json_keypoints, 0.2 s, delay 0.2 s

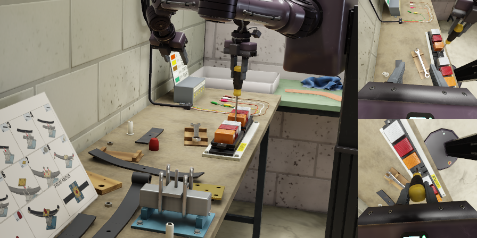R 324 -44 234, 0 0 -100, -96 27 0, 31. L 480 148 299, 0 -71 -71, -100 0 -1, 58. Base. Camera -347 1937 609, 40 -88 -25, -91 -42 5
{"right": {"points": [324.7, -44.6, 353.8, 348.6, -51.2, 233.7, 299.9, -37.6, 234.0]}, "left": {"points": [479.5, 232.6, 383.4, 441.1, 147.7, 298.3, 519.0, 147.7, 298.8]}, "base": [0.0, 0.0, 0.000]}

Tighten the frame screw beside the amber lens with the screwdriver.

{"right": {"points": [324.7, -43.3, 353.9, 342.9, -32.4, 233.7, 305.9, -56.3, 234.0]}, "left": {"points": [479.7, 232.6, 382.8, 441.3, 147.8, 297.7, 519.1, 147.8, 298.1]}, "base": [-0.1, 0.0, 0.000]}
